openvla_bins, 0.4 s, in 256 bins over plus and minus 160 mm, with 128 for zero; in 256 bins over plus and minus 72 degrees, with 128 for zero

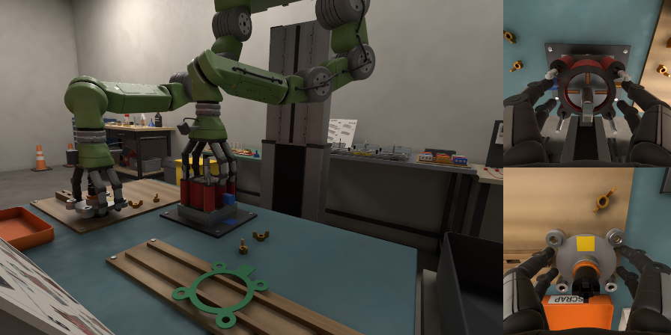R -381 87 622, -3 98 20, 83 14 -54, 96, tips 19 -56 146, 18 56 146, -18 56 147, -18 -56 147. L -110 23 636, -3 98 20, -83 -14 54, 101, tips 19 59 146, 18 -58 147, -18 -58 147, -18 58 147. Base. Camera 263, 3 -98 -20

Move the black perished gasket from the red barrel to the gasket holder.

128 128 128 128 128 128 196 128 128 128 128 128 128 128 128 128 128 128 128 128 130 128 128 128 128 177 128 122 128 128 134 128 128 134 128 128 120 128 128 128 128
